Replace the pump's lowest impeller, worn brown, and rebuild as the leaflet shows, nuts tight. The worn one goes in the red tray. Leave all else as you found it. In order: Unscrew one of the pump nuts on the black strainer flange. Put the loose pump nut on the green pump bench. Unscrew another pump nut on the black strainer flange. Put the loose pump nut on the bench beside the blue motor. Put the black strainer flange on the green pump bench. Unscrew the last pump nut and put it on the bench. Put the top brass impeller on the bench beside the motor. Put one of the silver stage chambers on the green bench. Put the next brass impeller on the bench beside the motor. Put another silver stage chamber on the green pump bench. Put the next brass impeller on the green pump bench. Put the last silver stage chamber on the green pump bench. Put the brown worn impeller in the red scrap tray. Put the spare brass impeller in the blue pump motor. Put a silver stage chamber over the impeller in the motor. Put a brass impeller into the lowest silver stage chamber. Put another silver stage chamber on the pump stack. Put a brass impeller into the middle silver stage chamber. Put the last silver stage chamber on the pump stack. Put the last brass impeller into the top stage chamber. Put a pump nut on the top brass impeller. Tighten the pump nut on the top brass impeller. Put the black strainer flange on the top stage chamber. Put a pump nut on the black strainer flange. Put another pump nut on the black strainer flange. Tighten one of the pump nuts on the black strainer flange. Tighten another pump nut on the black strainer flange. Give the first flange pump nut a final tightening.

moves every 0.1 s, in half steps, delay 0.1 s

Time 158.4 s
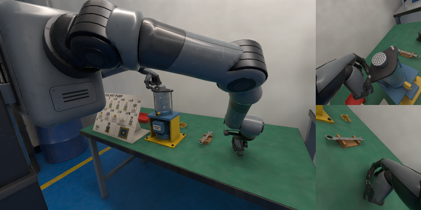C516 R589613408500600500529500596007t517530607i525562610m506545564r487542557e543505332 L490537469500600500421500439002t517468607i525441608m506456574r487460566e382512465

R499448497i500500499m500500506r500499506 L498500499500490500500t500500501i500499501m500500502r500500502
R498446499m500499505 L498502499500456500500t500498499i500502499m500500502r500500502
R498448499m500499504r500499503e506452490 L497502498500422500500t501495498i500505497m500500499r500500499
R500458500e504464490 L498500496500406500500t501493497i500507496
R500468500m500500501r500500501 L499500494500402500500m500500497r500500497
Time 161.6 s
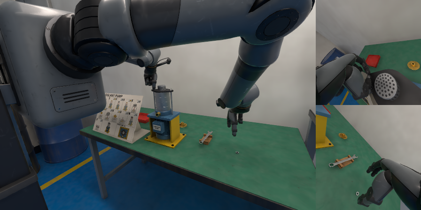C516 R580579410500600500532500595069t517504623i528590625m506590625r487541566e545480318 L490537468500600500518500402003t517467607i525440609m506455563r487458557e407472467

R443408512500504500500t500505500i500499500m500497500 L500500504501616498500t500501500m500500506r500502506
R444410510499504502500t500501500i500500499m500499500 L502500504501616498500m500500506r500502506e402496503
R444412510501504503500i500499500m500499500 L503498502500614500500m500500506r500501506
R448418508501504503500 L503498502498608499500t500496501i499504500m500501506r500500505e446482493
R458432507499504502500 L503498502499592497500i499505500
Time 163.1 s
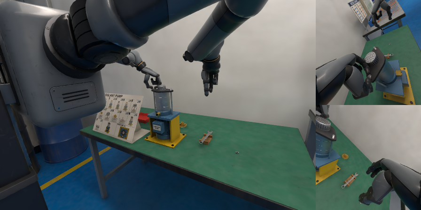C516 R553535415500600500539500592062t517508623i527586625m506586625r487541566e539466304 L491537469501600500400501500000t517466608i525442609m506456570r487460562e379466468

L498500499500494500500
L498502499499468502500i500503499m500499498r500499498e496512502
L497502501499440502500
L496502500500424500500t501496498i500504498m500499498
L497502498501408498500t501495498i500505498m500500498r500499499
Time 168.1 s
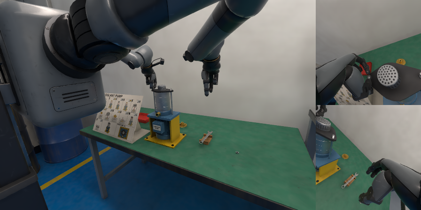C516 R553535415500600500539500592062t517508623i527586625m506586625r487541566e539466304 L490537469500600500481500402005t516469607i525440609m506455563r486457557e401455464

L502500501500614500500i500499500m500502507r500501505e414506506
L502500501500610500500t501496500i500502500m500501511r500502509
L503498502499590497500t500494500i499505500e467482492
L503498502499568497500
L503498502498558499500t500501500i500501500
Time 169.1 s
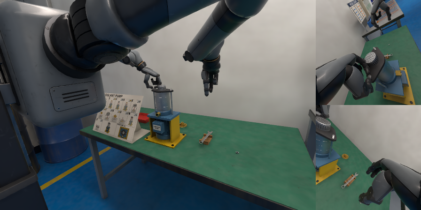C516 R553535415500600500539500592062t517508623i527586625m506586625r487541566e539466304 L491537469500600500400500502001t518467607i525443608m506456573r487460564e385452463

Lt500494498i499504498m500500497
L500500500500486500500t500495498i500503498m500500497r500500497
L498502499500464500500m500500497
L498502499500450500500m500500497r500499498
L498500499500448500500i500504498m500500497r500499498
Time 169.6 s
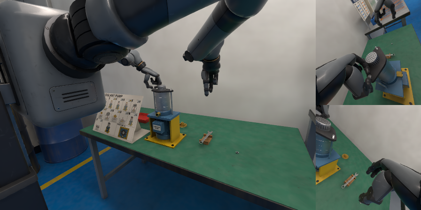C516 R553535415500600500539500592062t517508623i527586625m506586625r487541566e539466304 L491537469500600500401500489000t517466607i525443608m506456568r487460560e385450463

L498500499500438500500t502494498i500505498m500500497
L497502498500416500500t502493497i500506497r500499498
L497502498498396499500t502492497i500507497m500499498
L498502496498388499500r500499499e573496496
L498502496500386500500r500499499
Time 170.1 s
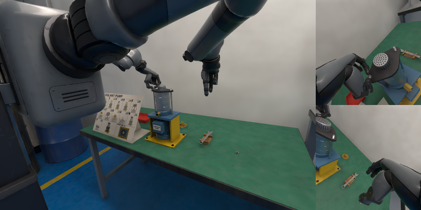C516 R553535415500600500539500592062t517508623i527586625m506586625r487541566e539466304 L490537469500600500431500427000t517466607i525443609m506456564r487458557e388454464

L500502496500384500500e601494480
L500502496499384502500
L500502496499384502500e597512472
L501502494499398502500t502495498i500504498
L500502496499440502500t500499499i500501499
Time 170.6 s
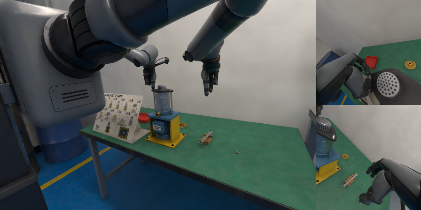C516 R553535415500600500539500592062t517508623i527586625m506586625r487541566e539465304 L489537469501600500532500405000t516466608i525443609m506455563r486457556e413454459

L501502498499494502500t500501500i500499500
L499502502499554502500t500502500i500499500
L498500503499598502500t500503500i500498500e431480521
L498500503500614500500t500503500i500497500
L498500503500616500500e402492522
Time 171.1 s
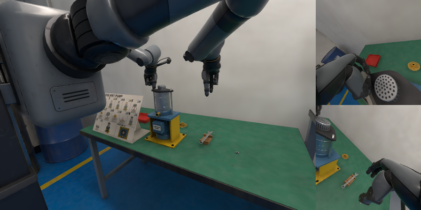C516 R553535415500600500539500592062t517508623i527586625m506586625r487541566e539465304 L490537469500600500520500402003t516467608i525441609m506455563r486457556e411453460

L499502502502616501500m500501505r500502504
L502500501500616500500t501500500m500500506r500503506e405508514
L502500501500614500500m500500506r500502507
L503498502501608498500t501495500i500503500m500500508r500501507e444496499
L501500503499586497500t500495500i499505500m500501506r500500505e476480490
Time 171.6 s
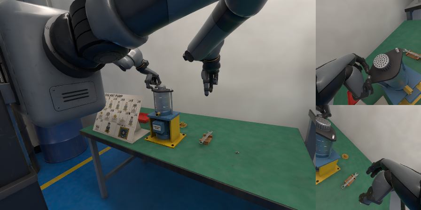C516 R553535415500600500539500592062t517508623i527586625m506586625r487541566e539465304 L490537469499600500423500436005t517469607i525439609m506455569r487460562e387454464

L502498501498564499500
L503498502500552500500t500501500i500501500
L503500502500550500500t501499499i500503498m500500499
L503500502500536500500t501497498i500503497m500500497r500500497
Li500503498
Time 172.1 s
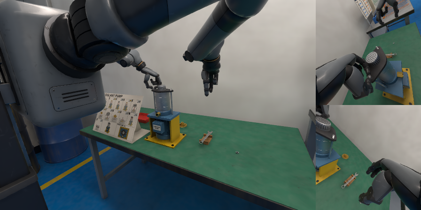C516 R553535415500600500539500592062t517508623i527586625m506586625r487541566e539465304 L490537469500600500400500494001t517467608i525442609m506456575r487460567e386448462

L500500500i500503499m500500497r500500497
L500500500500498500500t501495498i500504498m500500497r500500497
L498500499500484500500m500500497e492506502
L497502501500464500500t501494498i500505498m500500497r500500497e483520508
L497502501500452500500
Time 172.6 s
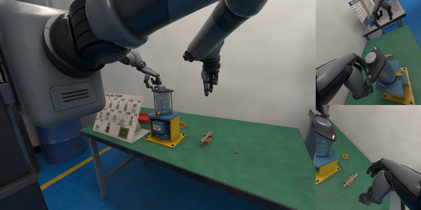C516 R553535415500600500539500592062t517508623i527586625m506586625r487541566e539465304 L491537469500600500400500496000t517467607i525443609m506456570r487460562e385449462

L497500501498448499500t501493497i499506497m500500497r500499498
L497502501498440499500t501492497i499508496m500500497r500499498
L497502498500416500500
L497502498500396500500m500499498r500499498
L497502498498388499500e576496495
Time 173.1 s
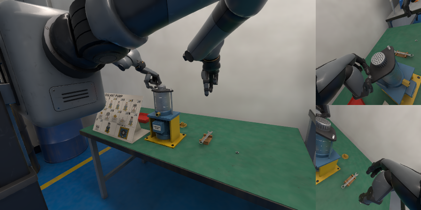C516 R553535415500600500539500592062t517508623i527586625m506586625r487541566e539465304 L490537469500600500419500442000t517466608i525443609m506456565r487459559e385454464

L498502496498386499500
L499502494500386500500t502492496m500500499r500499499e600496482
L499502494499386502500
L500502496499386502500e599510472
L501502494499400502500t501494497i499505497
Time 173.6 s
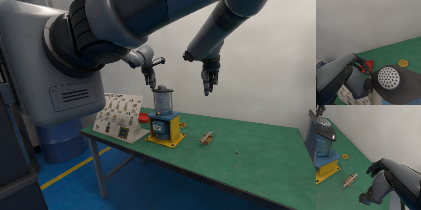C516 R553535415500600500539500592062t517508623i527586625m506586625r487541566e539465304 L489537469502600500512500401001t517466608i525443609m506455564r486457557e408454461

L501502494499442502500t500498500i500501500
L502502497499494502500t500501500i500499500
L500502500499554502500t500502500i500498500
L498500503501598503500t500503500i500498500e431482521
L498500503502614501500t500503500i500497500
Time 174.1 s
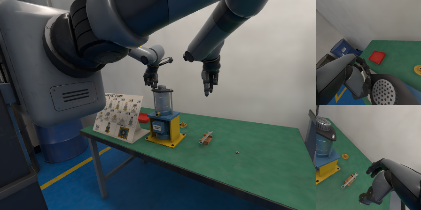C516 R553535415500600500539500592062t517508623i527586625m506586625r487541566e539465304 L490537469501600500540500408002t516467608i525442609m506455564r486457557e415456460

L499500502500618500500t500503500e399492523
L501502503499618502500t501500500i500498500m500501505r500502504
L501500503500616500500m500500506r500502506e404506511
L502500501500614500500m500500506r500502507
L503498499500608500500t501496500i500504500m500500507r500501507e445494497
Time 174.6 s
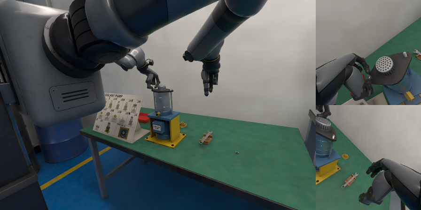C516 R553535415500600500539500592062t517508623i527586625m506586625r487541566e539465304 L490537469500600500438500421005t517469608i525439609m506456567r487459560e390454464

L502498501501586498500t500495500i499506500e476480490
L503498502499566497500m500500504
L503498502498556499500t500501500i500501499
L503500502500552500500t501498498i500504497m500500499r500500499
L502500501501534498500t501496497i500505496m500500497r500500497
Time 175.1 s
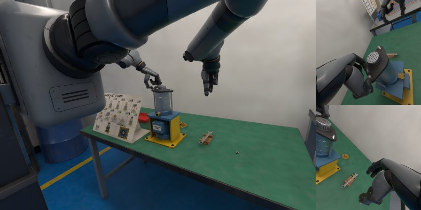C516 R553535415500600500539500592062t517508623i527586625m506586625r487541566e538466304 L490537469500600500401500486001t517466608i525443610m506456575r487460567e385450462

L500500500500514500500t501497498i500503498
Lm500500497r500500497
Li500504498m500500497r500500497
Lt500495498i499505497m500500497r500500497
L500500500500482500500t500497499i500503499m500500497r500500497e496496500
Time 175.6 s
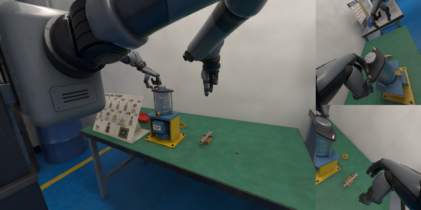C516 R553535415500600500539500592062t517508623i527586625m506586625r487541566e538466304 L491537469500600500400500502001t518467607i525443609m506456571r487460563e385450463

L497500501500460500500t500496499i500504499m500500497
L497500501500450500500i500504498m500500497r500499498
L497500501500448500500t501495498i500505497m500500497r500499498
L497502501498434499500t501494498i499506497r500499498
L497502498498410499500t501493497i499507496m500499498r500499498
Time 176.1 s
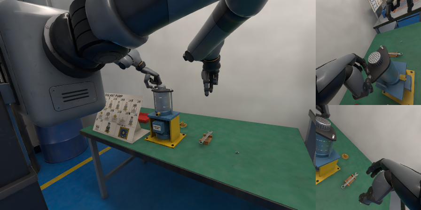C516 R553535415500600500539500592062t517508623i527586625m506586625r487541566e539465304 L490537469499600500405500468000t517466607i525443609m506456566r487459559e384451463

L497502498498394499500
L498502496498388499500r500499499e577494493
L498502496500384500500r500499499
L499502494500384500500t502493497e602496478
L499502494499384502500
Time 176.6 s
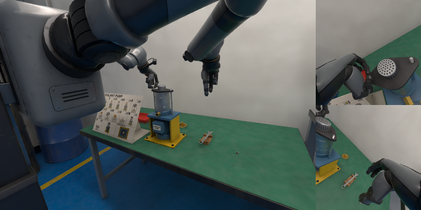C516 R553535415500600500539500592062t517508623i527586625m506586625r487541566e539465304 L489537469501600500472500404001t517466607i525443609m506455564r487458557e399452463

L500502496499384502500e595514471
L501502494499406502500t501496498i500504498
L501502494499450502500t500499500i500501500
L501502498499506502500t500501500i500499500
L500502500499566502500t500502500i500498500e457484513
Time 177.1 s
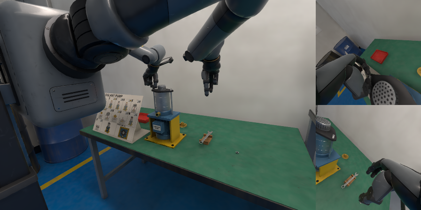C516 R553535415500600500539500592062t517508623i527586625m506586625r487541566e539466304 L489537468501600501555501417001t516466607i525443609m506455564r486457557e419455457

L499500502499602502500t500503500i500497500
L498500503499614502500t500503500e407486525
L498502503500618500500t500501500i500497500m500501504r500501503
L501500503500618500500m500501507r500501505e397504519
L502500501500616500500t501499500m500501507r500501505
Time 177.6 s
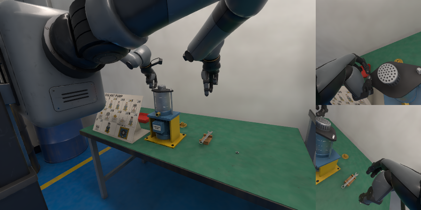C516 R553535415500600500539500592062t517508623i527586625m506586625r487541566e539466304 L490537469500600501473501404005t516469607i525440609m506455565r487458557e400452463

L503500499500614500500m500500506r500501506e424504505
L502500501500604500500t501495500i500505500m500500505r500501506e454490495
L503498502498580499500e483478490
L504498500498560499500i499505499
L504498500498552499500t500501500i500502499
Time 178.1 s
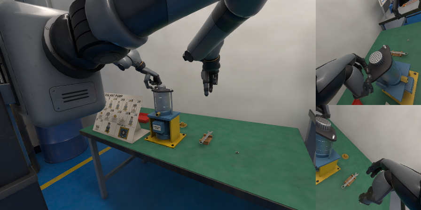C516 R553535415500600500539500592062t517508623i527586625m506586625r487541566e539466304 L490537469499600501406500467001t517466608i525441610m506456574r487460566e384451463

L503498502498550499500t501497498i500504497m500500498r500500498
L502500501501532498500i500503498m500500497r500500497
L500500500t501496498i500503498
L500500500500500500500t501495498m500500497r500500497
L500500500500496500500i500504498m500500497r500500497
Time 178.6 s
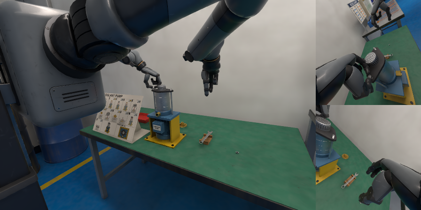C516 R553535415500600500539500592062t517508623i527586625m506586625r487541566e539466304 L491537469501600500400501501000t518467607i525443609m506456572r487460564e386449462

L500500500500480500500t501494498i500505498m500500497e493504503
L498500499499460502500t501493497m500500497r500500497e483518508
L497500501500450500500
L497502501500448500500t501491496i499507496m500500497r500499497
L497502501498436499500
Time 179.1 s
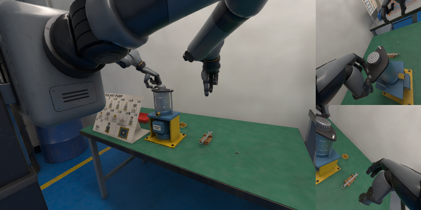C516 R553535415500600500539500592062t517508623i527586625m506586625r487541566e539466304 L490537469500600500403500476000t517466607i525443609m506456568r487459560e384451463

L497502498498412499500m500500497r500499498
L497502498498394499500e556502501
L497502498500388500500
L498502496500386500500m500499499r500499499e595492486
L499502497500386500500
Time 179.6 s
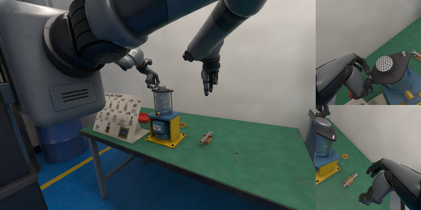C516 R553535415500600500539500592062t517508623i527586625m506586625r487541566e539465304 L490537469501600500453500412000t517466608i525443609m506456565r487458557e394453464

L500500496499386502500e600506475
L500500496499386502500
L500500496499406502500t501495498i500504498
L500502496499450502500t500499500i500501500
L499502497499506502500t500501500i500499500e501494498
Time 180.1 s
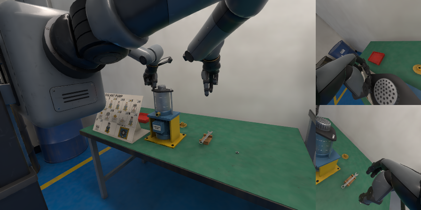C516 R553535415500600500539500592062t517508623i527586625m506586625r487541566e539466304 L489537468501600501550500414000t516466608i525443609m506455564r486457557e417456459

L499502502499566502500t500502500i500498500e458480512
L498500503500602500500t500504500i500497500
L498500503500614500500t500502500e404488526
L500500504502616501500i500498500m500501502r500501502
L501500503502618501500t501500500m500500506r500501505e400504518
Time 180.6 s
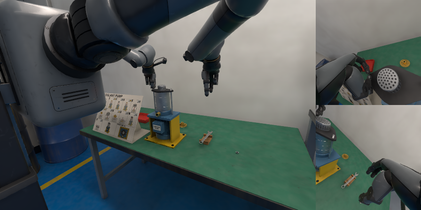C516 R553535415500600500539500592062t517508623i527586625m506586625r487541566e539465304 L490537469500600500495500400004t516468607i525440609m506455564r486457557e405453462

L502500501500616500500m500500506r500501505
L502500501500614500500m500500506r500501506e422506504
L501500503500604500500t501495500i500505500m500501506r500501506e452490494
L503498502499580497500e483478490
L504498500498560499500i499505500m500500503
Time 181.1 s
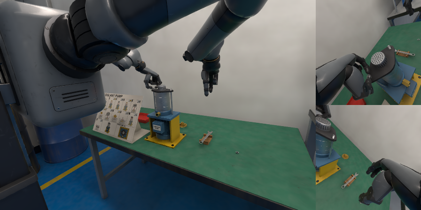C516 R553535415500600500539500592062t517508623i527586625m506586625r487541566e539466304 L490537469499600501411499455003t517468607i525440609m506456572r487459564e384453464

L503498502500554500500t500500499i500501498
L503500502500550500500t501497498i500504497m500500498r500500498e507498500
L502500501498532499500t501494497i500506496m500500497r500500497
Lt501493497
L500500500500502500500t501492497i500507497m500500497r500500497
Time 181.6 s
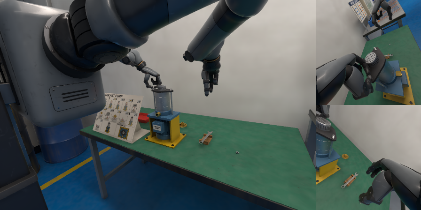C516 R553535415500600500539500592062t517508623i527586625m506586625r487541566e539465304 L491537469500600500400500501000t517467607i525443608m506456573r487459565e385450463

Lm500500497r500500497
L500500500502498501500t501495498i500505498m500500497
L499500502500480500500m500500497r500500497
L497502501500460500500t501496498i500503498m500500497e489508503
L497502501500448500500t501495498i500504498m500500497r500499497e481528512
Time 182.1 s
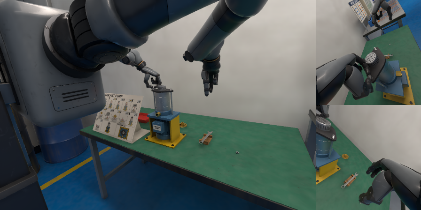C516 R553535415500600500539500592062t517508623i527586625m506586625r487541566e539465304 L491537469500600500400500495000t517466608i525443609m506456569r487459561e385449462

L497502501498446499500t501494497i500505497m500500497
L497502501498432499500t501493497i500506497m500500497r500499498
L496502500500408500500m500499498r500499498
L497500498500394500500t501492497i499507496e557500500
L497502498498388499500m500499499r500499499
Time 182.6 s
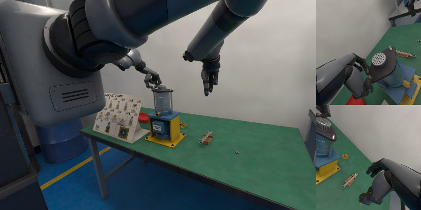C516 R553535415500600500539500592062t517508623i527586625m506586625r487541566e539465304 L490537469500600500422500438000t517466607i525443609m506456564r487458557e385455465

L498502496500386500500e595492486
L498502496500384500500
L500502496499384502500e602504476
L500502496499384502500
L500502496499410502500t501496498i500504498
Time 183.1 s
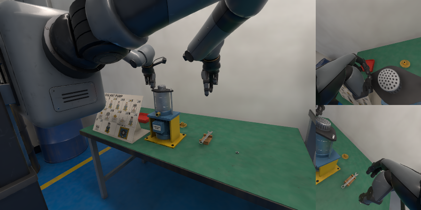C516 R553535415500600500539500592062t517508623i527586625m506586625r487541566e539465304 L489536469501600500517500401001t517466608i525443609m506455563r486457556e409454461

L500502496499454502500t501500500i500500501
L499502497499512502500t500501500i500499500
L499500502499570502500t500502500i500498500e455482512
L498500503499604502500t500503500i500497499
L498500503502616501500t500503500i500498500e405488524
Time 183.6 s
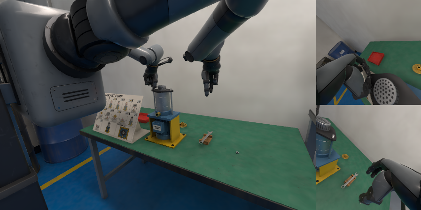C516 R553535415500600500539500592062t517508623i527586625m506586625r487541566e539465304 L490537469501600500534500406002t517467608i525442609m506455563r486457556e414455460

L498502503500618500500t500501500i500498500m500501504r500501504
L501500503500616500500m500502507r500501505e398504517
L503500502500616500500m500501508r500501505
L503500502500614500500t501500500m500500506r500501505e426502502
L502500501501600498500t501494500i500505500m500499505r500501506e455488493
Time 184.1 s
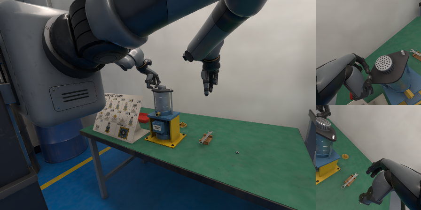C516 R553535415500600500539500592062t517508623i527586625m506586625r487541566e539465304 L490537469499600500433500426004t517469608i525439609m506457570r487458561e389455465

L502498501499578497500t501495500r500501505
L503496499498564499500i499505500m500500502
L503498502500556500500t500500499i500502499
L503500502500546500500t501497498i500504497m500500499r500500498
L502500501498526499500m500500497r500500497
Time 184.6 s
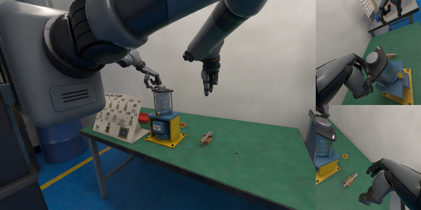C516 R553535415500600500539500592062t517508623i527586625m506586625r487541566e539466304 L490537469500600501401500490000t517466608i525442610m506456575r487460567e384451463

L500500500500506500500i500502498
L500500500500498500500t500496498i500503498m500500497r500500497
L500500500500490500500t500495498i499505498m500500497r500500497
L499500502500470500500t500494498m500500497r500500497e494502501
L497500501500452500500i500506497m500500497r500500497
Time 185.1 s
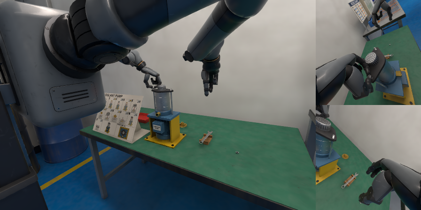C516 R553535415500600500539500592062t517508623i527586625m506586625r487541566e539466304 L491537469500600500400500497000t517466607i525443609m506456570r487460563e385451463

L497502501500446500500t501492497i499507497m500500497r500500497
L497502501498440499500t502492496i500508496m500500497
L497502501498418499500m500500497r500499498
L497502498498396499500e548504501
L497502498498386499500
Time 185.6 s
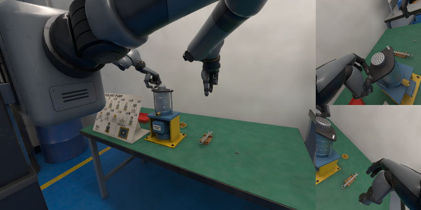C516 R553535415500600500539500592062t517508623i527586625m506586625r487541566e539465304 L490536469500600500417500444000t517466608i525443609m506456566r487459559e385454464

L498502496500386500500m500499498r500499499e592490488
L498502496499386502500
L499502494499386502500e602502476
L499502494497386501500
L501502494499396502500t501494497i500505497
